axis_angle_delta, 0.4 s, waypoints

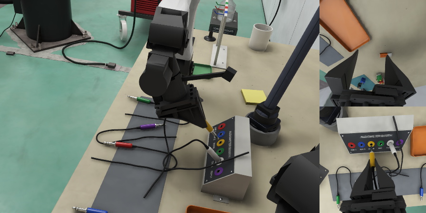R 210 -38 110, -24 36 -90, 66 74 12, 12. L 398 298 129, 1 1 -100, 1 100 1, 75. Camera 671 328 582, -52 -60 -61, -80 60 9

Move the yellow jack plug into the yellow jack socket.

right position: 0.0 0.0 -0.4; gripper: 0.2
left position: 0.0 0.0 0.0
